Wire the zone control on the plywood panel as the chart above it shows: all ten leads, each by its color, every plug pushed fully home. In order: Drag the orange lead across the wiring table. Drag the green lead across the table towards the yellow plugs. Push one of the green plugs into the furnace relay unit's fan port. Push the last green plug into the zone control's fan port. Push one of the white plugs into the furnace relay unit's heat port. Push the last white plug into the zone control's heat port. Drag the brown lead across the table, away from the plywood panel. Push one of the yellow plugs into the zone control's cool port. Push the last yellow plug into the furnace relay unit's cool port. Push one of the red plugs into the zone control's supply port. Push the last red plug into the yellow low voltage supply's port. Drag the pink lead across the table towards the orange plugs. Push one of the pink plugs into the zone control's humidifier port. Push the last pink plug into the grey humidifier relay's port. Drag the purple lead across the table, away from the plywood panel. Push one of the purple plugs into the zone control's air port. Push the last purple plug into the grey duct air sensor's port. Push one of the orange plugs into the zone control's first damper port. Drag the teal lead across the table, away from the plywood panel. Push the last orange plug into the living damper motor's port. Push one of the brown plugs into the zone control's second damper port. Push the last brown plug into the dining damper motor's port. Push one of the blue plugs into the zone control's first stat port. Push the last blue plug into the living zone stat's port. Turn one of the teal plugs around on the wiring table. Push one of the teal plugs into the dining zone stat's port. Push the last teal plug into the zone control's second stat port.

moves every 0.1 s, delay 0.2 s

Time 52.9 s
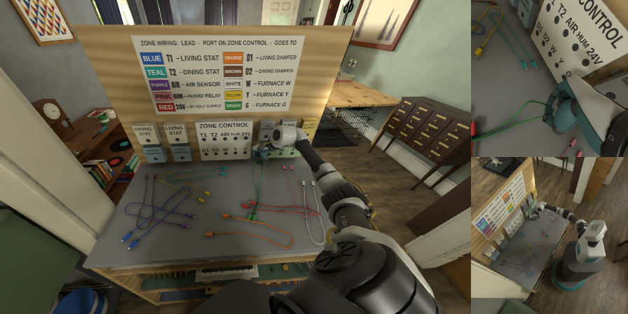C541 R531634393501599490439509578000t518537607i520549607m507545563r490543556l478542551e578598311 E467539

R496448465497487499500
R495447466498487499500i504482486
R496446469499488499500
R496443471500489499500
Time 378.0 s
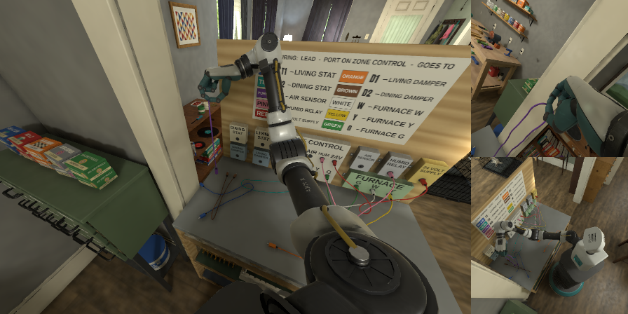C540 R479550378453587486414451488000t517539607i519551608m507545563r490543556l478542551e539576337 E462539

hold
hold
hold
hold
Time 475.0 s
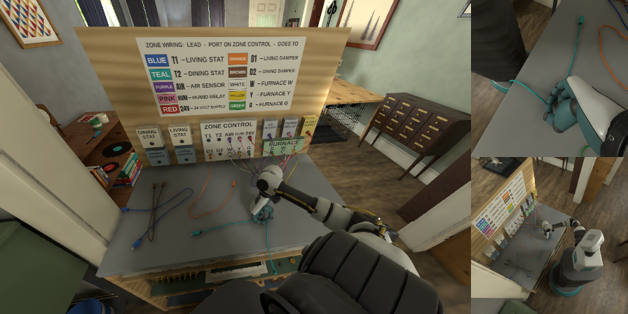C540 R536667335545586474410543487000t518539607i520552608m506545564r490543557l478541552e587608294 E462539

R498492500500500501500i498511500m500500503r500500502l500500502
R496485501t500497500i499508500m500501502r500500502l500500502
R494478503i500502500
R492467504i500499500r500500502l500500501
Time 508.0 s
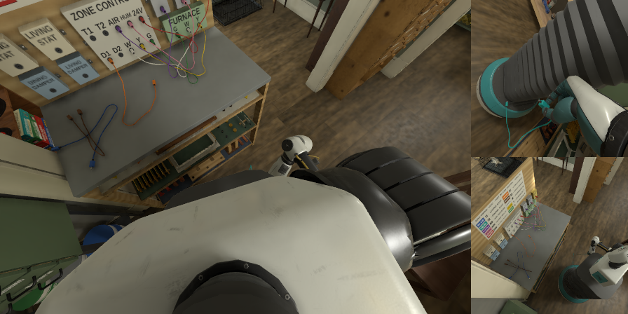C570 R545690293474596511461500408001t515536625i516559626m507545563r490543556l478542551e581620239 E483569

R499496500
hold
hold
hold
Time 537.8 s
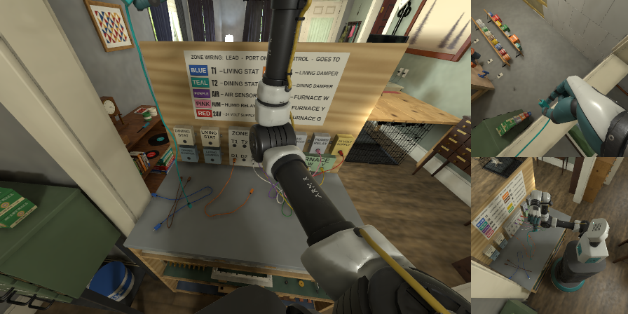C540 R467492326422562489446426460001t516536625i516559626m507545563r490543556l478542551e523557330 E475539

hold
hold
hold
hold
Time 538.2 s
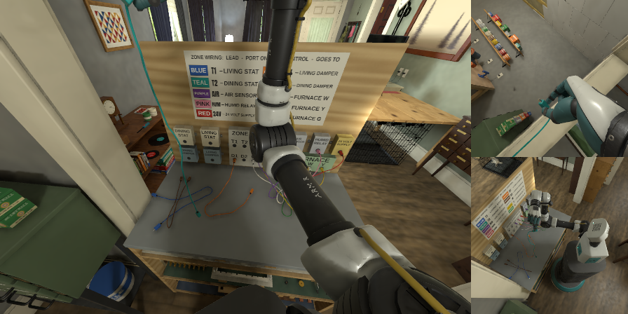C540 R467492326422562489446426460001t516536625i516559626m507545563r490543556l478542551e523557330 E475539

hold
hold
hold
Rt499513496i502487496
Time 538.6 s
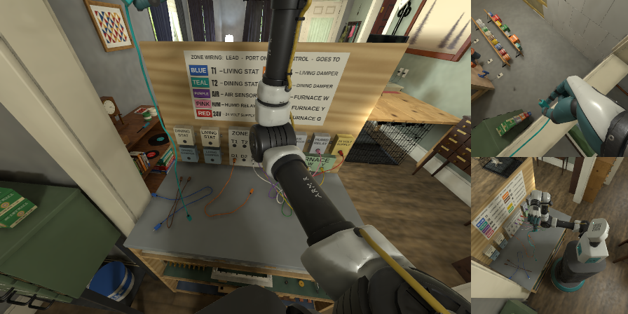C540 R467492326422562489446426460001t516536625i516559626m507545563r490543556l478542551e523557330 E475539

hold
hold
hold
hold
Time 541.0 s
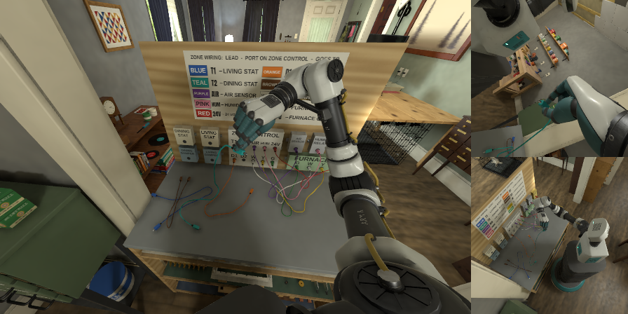C540 R506561327444582485451453427001t515536625i516558626m507545563r490543556l478542551e578587315 E475539

R530544498504493495500
R530544498505493495500
R530544499505493495500
R530544500505494495500
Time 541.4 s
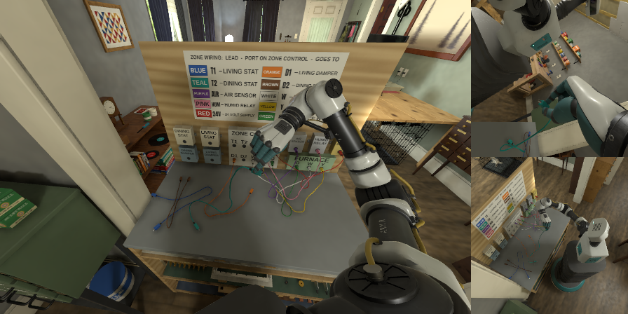C540 R518578326450585485455460420001t515536625i516558626m507545563r490543556l478542551e592586306 E475539

R530544500504494495500
R530545500505494495500
R530545500505494496500
R530544500505494496500
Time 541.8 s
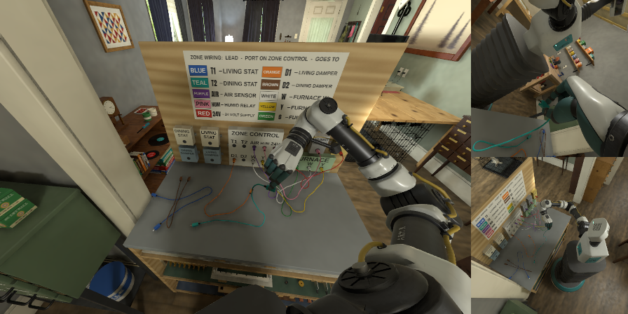C540 R530596327457589486460467414001t515536625i516558626m507545563r490543556l478542551e602581297 E475539

R530544501505494497500
R530544501505494497500
R530545501505494497500
R529544501506495497500
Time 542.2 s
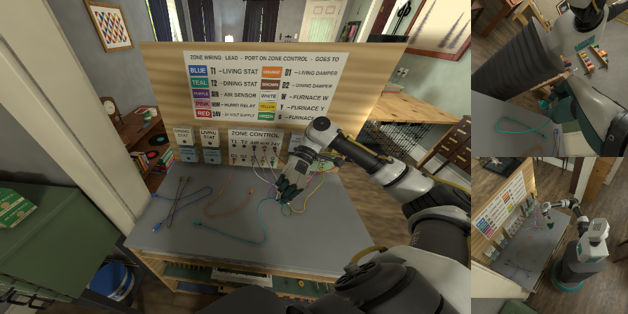C540 R542614327461591489466474410001t515536625i516558626m507545563r490543556l478542551e608576291 E475539

R530545501506495498500
R530544501507496498500
R530544500507496498500
R530545500508497498500
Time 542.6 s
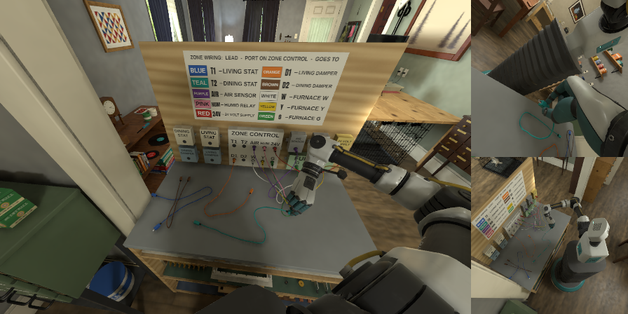C540 R554631328464593493471481406001t515536625i516558626m507545563r490543556l478542551e610574288 E475539

R529545499508497499500t503513496
R530544499509497499500
R530544499509498499500
R529542499509498499500
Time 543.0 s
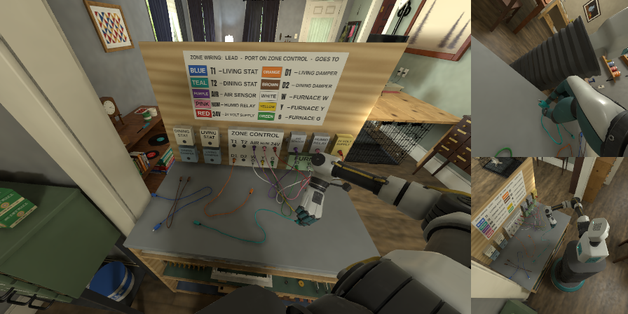C540 R566649328465594501475491403001t516536625i516558626m507545563r490543556l478542551e611576285 E475539

R526539498509499499500
R522532497508498499500
R518525497506499499500
R510517498504499499500
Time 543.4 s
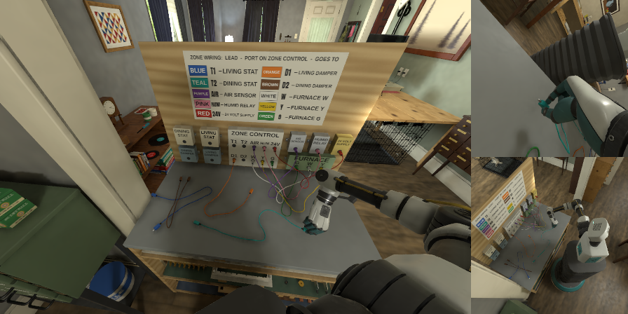C540 R577666328465593511478503403001t517536625i516558626m507545563r490543556l478542551e612581281 E475539

R503512499
R499508499
R498506500
R498503499t500513496
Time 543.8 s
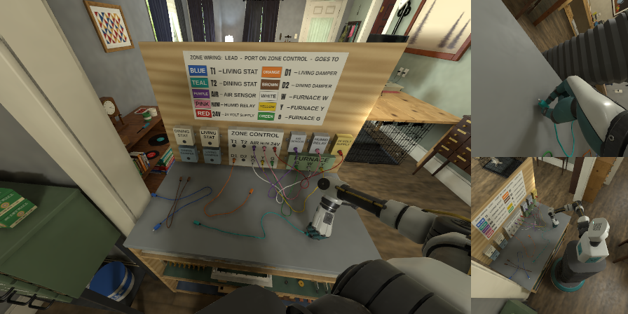C540 R581673328466593514479507403001t517536625i516558626m507545563r490543556l478542551e611585278 E475539

hold
hold
R499500500
hold
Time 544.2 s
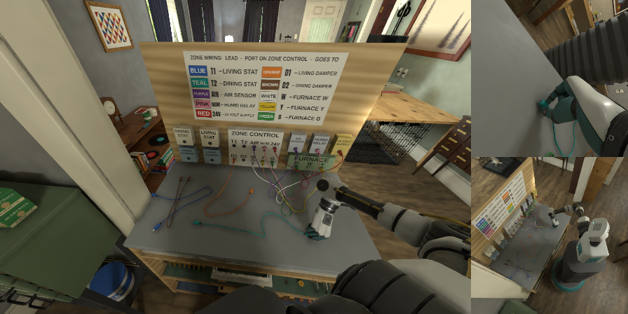C540 R581674328466593515479508403001t516535625i516558626m507545563r490543556l478542551e611588278 E475539

hold
hold
hold
hold
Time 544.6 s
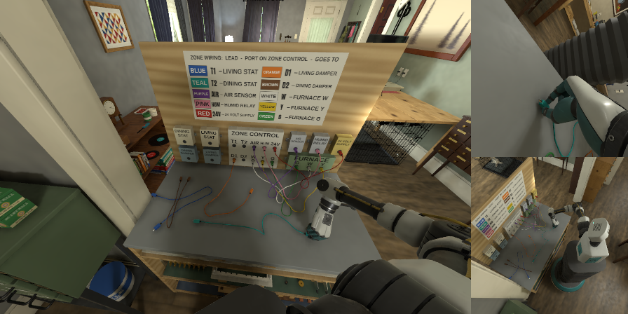C540 R581674328466593515479508403001t516536625i516558626m507545563r490543556l478542551e611588278 E475539

hold
hold
hold
hold
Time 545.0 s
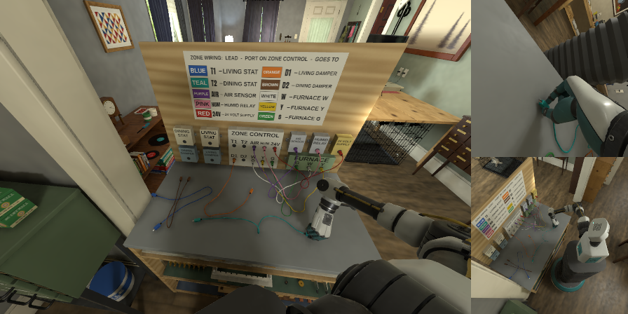C540 R581674328466593515479508403001t516536625i516558626m507545563r490543556l478542551e611588278 E475539

Rt501510497i502491497
R499499499t500503499i500497499
Rt500499500i500501500
Rt500497500i499503500
R499496499t500495500i499505500
R499492499t500488499i499512499m500498503r500499502l500498504
R501486499t500491499i500508499m500499504r500498506l500499503
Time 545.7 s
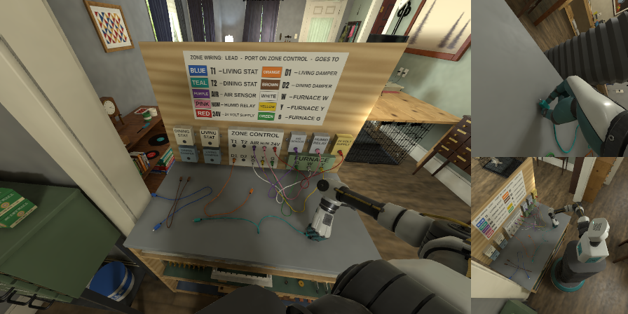C540 R581674328466593515479508403005t516533625i515561626m507545563r490543556l478542551e611588277 E475539

R503482498t499495500i500504500m500499508r500500505l501498506
R504477497r500499503l501499504
R504475497m500500503r500500502l500500503
R503479498t500501500m500500502r500500502l500500502
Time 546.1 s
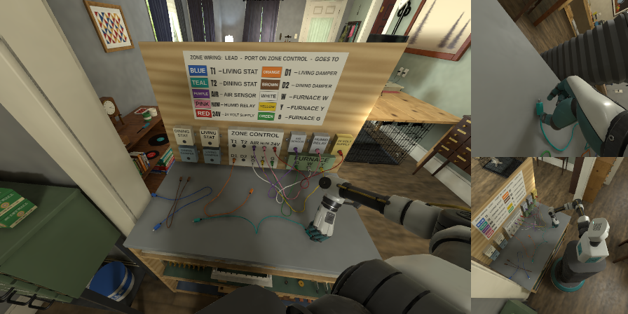C540 R582670327466593515479508403018t515523625i515570625m507543569r490541562l478539556e612581279 E475539

R501486499m500500502r500500502e482448537
Rr500500502e484469526
Rm500500502l501500501
Rr500500502
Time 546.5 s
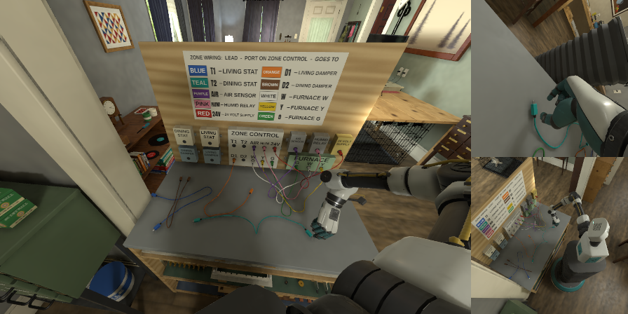C540 R583664327466593515479508403017t515524625i515570626m507543572r490541564l478539559e610558292 E475539

Rr500499501
hold
hold
hold
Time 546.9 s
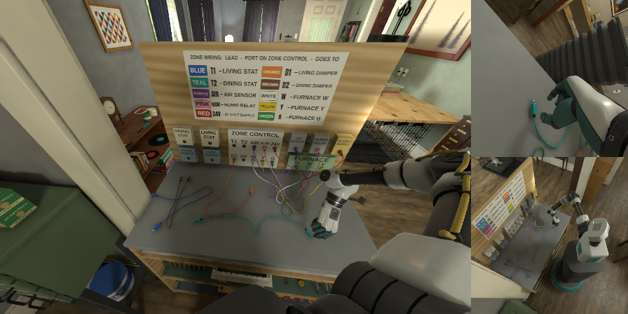C540 R583663327466593515479508403017t515524625i515570626m507543574r490540566l479539560e608554295 E475539

R499496499
R499496499
hold
hold
hold
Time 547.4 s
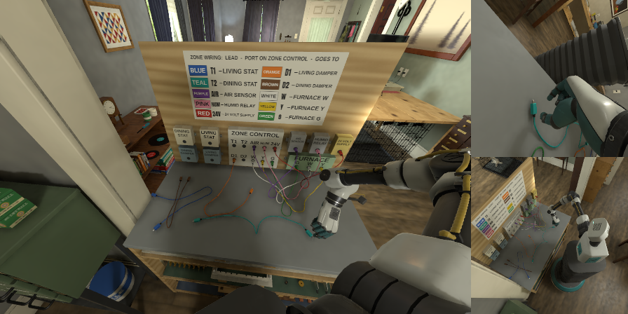C540 R583663327466593514479507403017t515524625i515570626m507543574r490540566l479539560e608554295 E475539

R499498497
R500499495499502500500
R500501490496505501500e508512489
R500504485494507501500e513522480
R499507481492509501500
R497509479491509500500
R493511479490510500500
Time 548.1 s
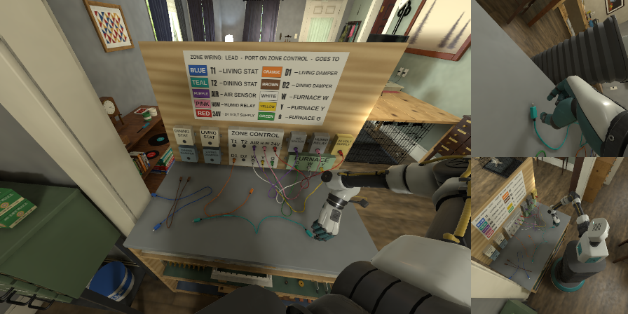C540 R583664324466593512474503404017t515524625i515570626m507543574r490540566l479539560e610557292 E475539

R489512480490509501500
R488511483491507501500
R489509486493505500500
R492505491495503500500
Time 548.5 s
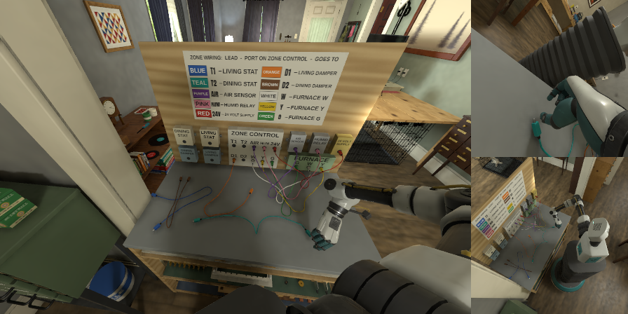C540 R581669317466594505462491408017t515524625i515570626m507543574r490540566l479539560e613570283 E475539

R495502496
hold
hold
hold
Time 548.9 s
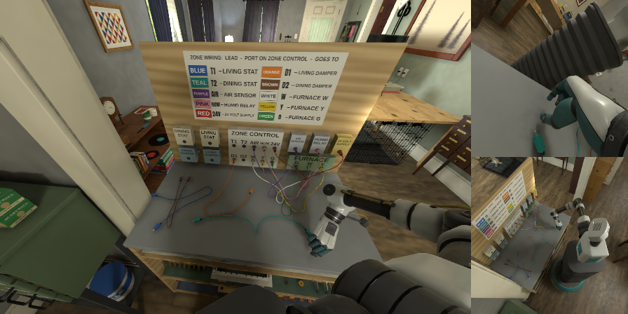C540 R578672313465594499458484411017t515524625i515570626m507543574r490540566l479539560e614579278 E475539

hold
hold
R499498500
R499499501
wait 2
R499498499
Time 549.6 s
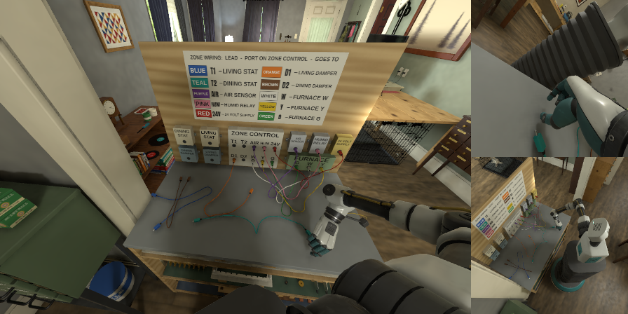C540 R578672313465594499458484411017t515524625i515570626m507543574r490540566l479539560e614579278 E475539

hold
R496496502500501499500
R489492511501503498500
R479487521502506497500
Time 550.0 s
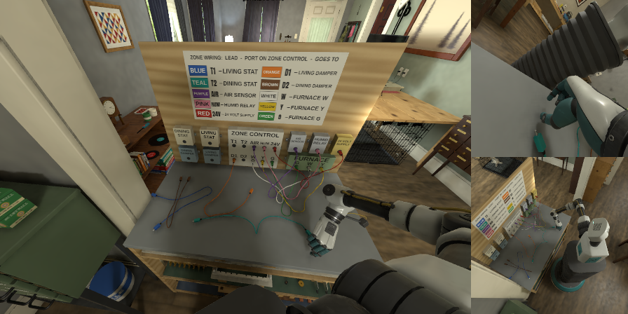C540 R578672313465594499458484411017t515524625i515570626m507543574r490540566l479539560e613580278 E475539

R469483530503510496500
R463482534504513495500
R458485537506515495500
R457491536508517495500
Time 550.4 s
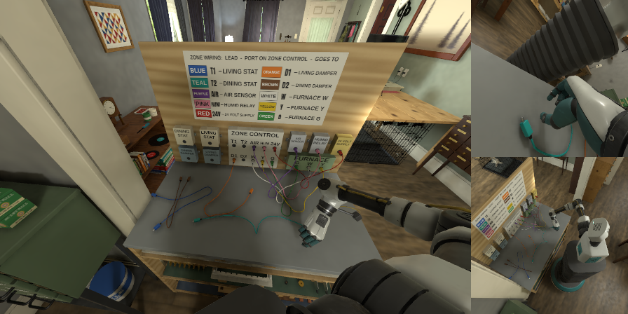C540 R570668322470595505449488415017t515524625i515570626m507543574r490540566l479539560e613581279 E475539

R457495535509519496500
R461498532509519497500
R463498530509519497500
R464498528509519498500
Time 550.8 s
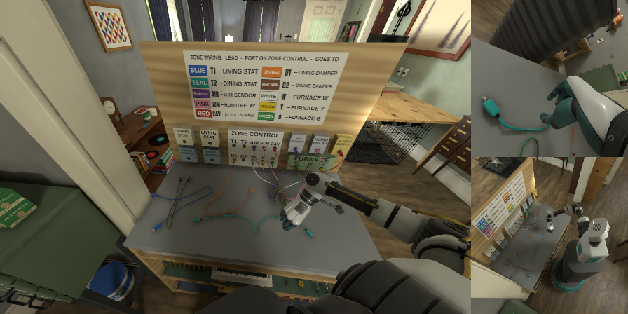C540 R555665336479596520431500428017t515524625i515570626m507543574r490540566l479539560e610589279 E475539

R465496526509519498500
R468496524509519499500
R470495522509519499500
R472494521509519500500
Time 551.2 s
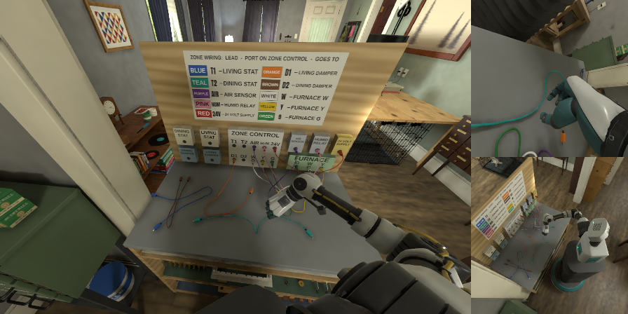C540 R543664347488593534415509447017t515524625i515570626m507543574r490540566l479539560e603602277 E475539

R473492519509519500500
R475491518509519500500
R477490517509519501500
R478489516509519502500
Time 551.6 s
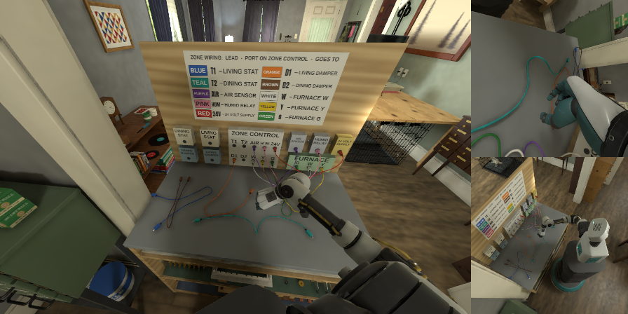C540 R533662356499589546405513471017t515524625i515570626m507543574r490540566l479539560e593615274 E475539

R479488514509519502500
R480486513509519502500
R481485512509519503500
R483485512509519503500
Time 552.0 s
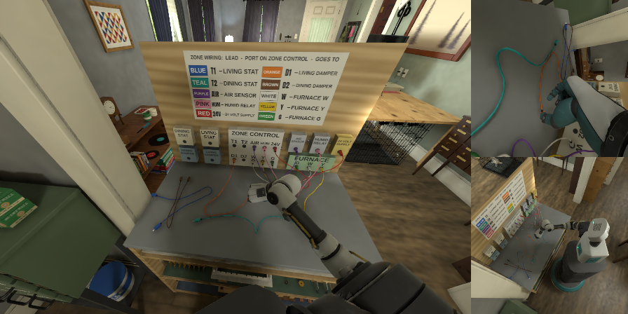C540 R526658363509584554401513497017t515524625i515570626m507543574r490540566l479539560e580627270 E475539

R483485512508519503500
R484485512508519503500
R485485512508519503500
R487491513507518502500
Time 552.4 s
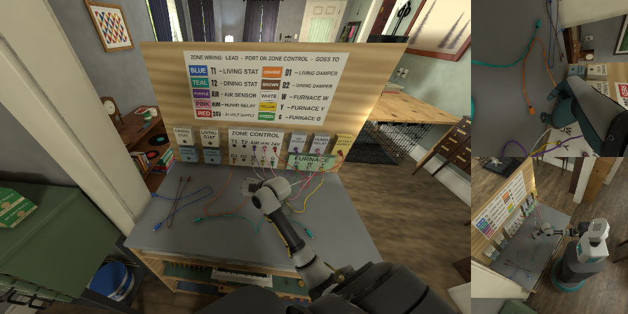C540 R520652368520578559403507523017t515524625i515570626m507543574r490540566l479539560e562635267 E475539

R492506516506515501500
R498524519504510501500
R504536520502505500500
R508537517501502500500
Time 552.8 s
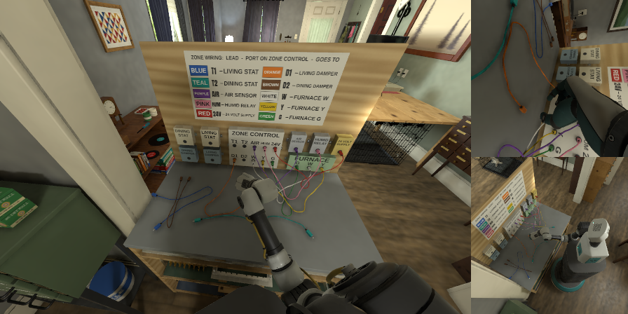C540 R517651374531574560410501544017t515524625i515570626m507543574r490540566l479539560e545639265 E475539

R508532513
R506524509
R502512504
hold
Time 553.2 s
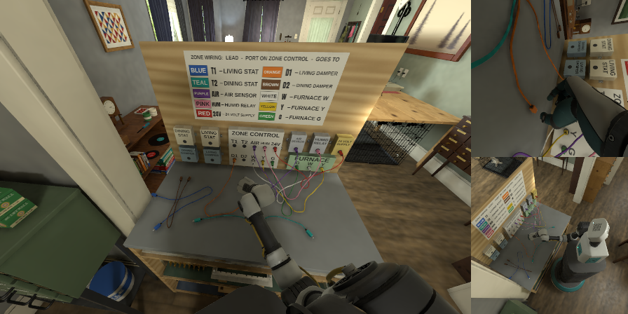C540 R519665380532573560412501547017t515524625i515570626m507543574r490540566l479539560e545639266 E475539

hold
hold
hold
R502503504
R504507508
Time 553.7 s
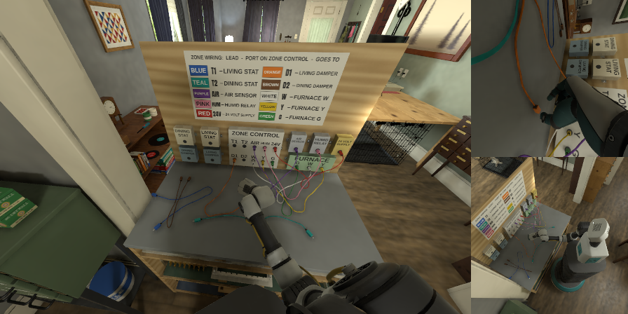C540 R520667381532573560412501547017t515524625i515570626m507543574r490540566l479539560e546638267 E475539

R506510512501499500500
R506510511
R505511509
R503512506
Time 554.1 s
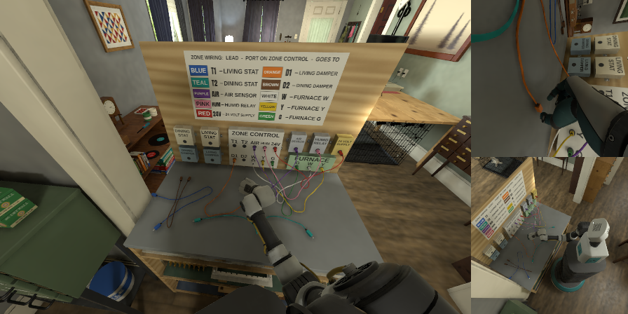C540 R522670384532573561411500546017t515524625i515570626m507543574r490540566l479539560e547638269 E475539

R501510504
R501507502
R500503501
R500502500
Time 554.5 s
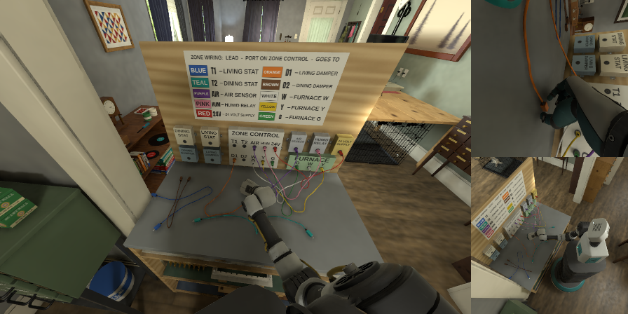C540 R523675387532573561411500546017t515524625i515570626m507543574r490540566l479539560e547637271 E475539

hold
hold
hold
hold
hold
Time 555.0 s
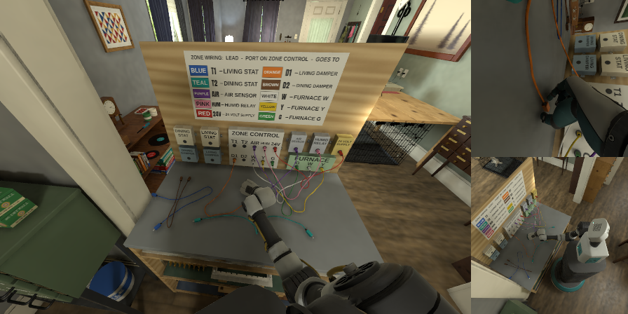C540 R523676387532573561411500546017t514524625i515569626m507543574r490540566l479539560e547637271 E475539

Rt501506500i500494500
hold
Rt501506500i501493500
Rt501506500i501493500
Rt501506500i501492500
Rt500506499i501492499
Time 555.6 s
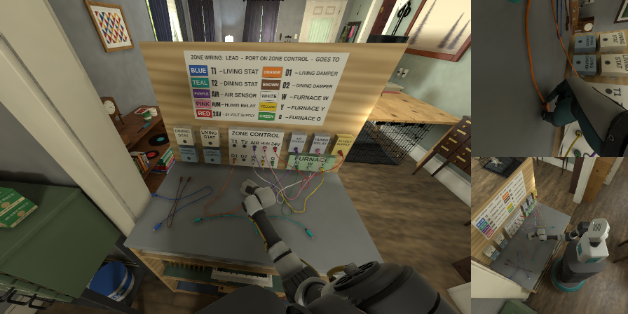C540 R523676387532573561411500546009t514530625i515565626m507543574r490540566l479539560e547637271 E475539

R500501498499500500500t500506499i501491499
Rt500501500i501492499
Rt501507498i502489497l500500499
Rt502515495i503482493m500500497r500500497l500500497
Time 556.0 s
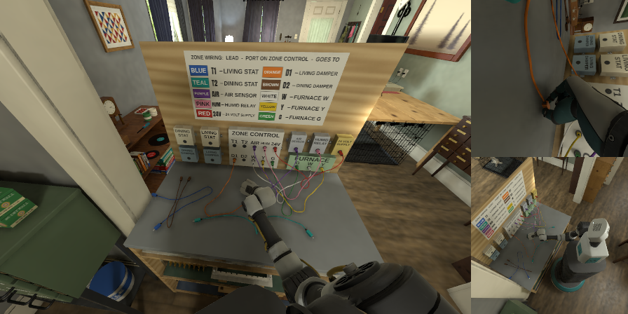C540 R523675387531573561411500546001t515535625i515560627m507543574r490540566l479539560e547637271 E475539

Rt503521492i504478490
Rm500500497r500500497l501500497
R500497498t503521492i504477490m500500497r500500497l501501498
R499491497m500500497l501501498
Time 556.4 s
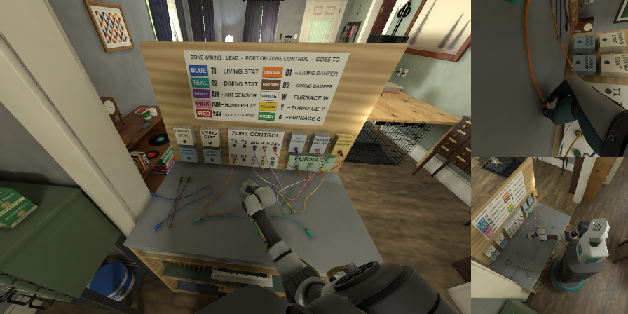C540 R523675387531573561411499546000t515536624i517558626m507543571r490540563l479539557e547637271 E475539

R497480494500500499500t503520493m500500497r500500497l500500498
R494469491t503514495i503484494m500500497l500500498
R490464482t502509497i502489496m500500497r500501497l500500498
R485458473t502510497i502489497m500500497l500501498
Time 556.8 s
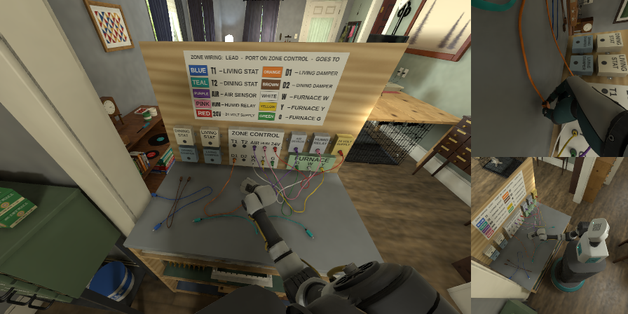C540 R523671386532573561411500546000t515536624i516558626m507543568r491540560l479540554e547637271 E475539

R483459467
R484462468t502513496i502487496m500501498r499501499l500501499
R489472476t502515495i502485494r499501499
R494484487t502517494i502483493m500501499l500501499
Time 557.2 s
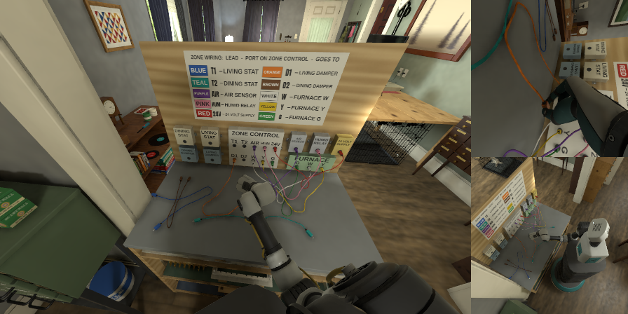C540 R517656376532572561411500546001t515535624i516558626m507543564r491541557l479541552e545639265 E475539

Rt502519494i503481493r500501499
Rt502513496i502488496m500501499
Rt502511497i502489497r500501499
Ri502489496
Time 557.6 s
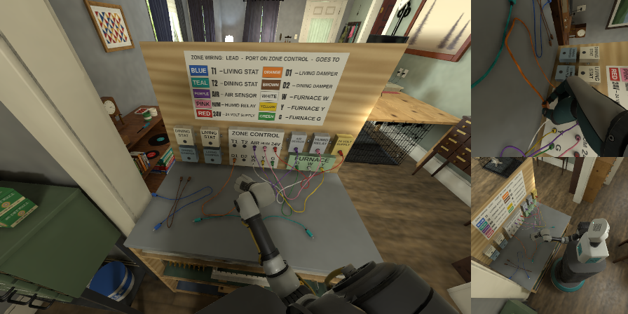C540 R516651372532573561411500546001t515535624i516558626m507545563r490542556l478542551e541640262 E475539

hold
R498499499
hold
hold
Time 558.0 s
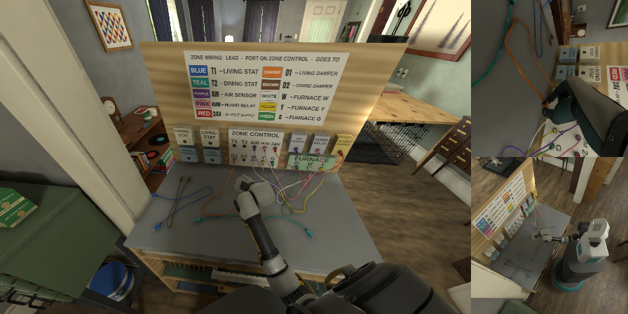C540 R515651372532573561411500546002t515535625i516558626m507545563r490543556l478542551e541640262 E475539

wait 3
B501501505
B504505517
B509510535
R496499500 B513515551
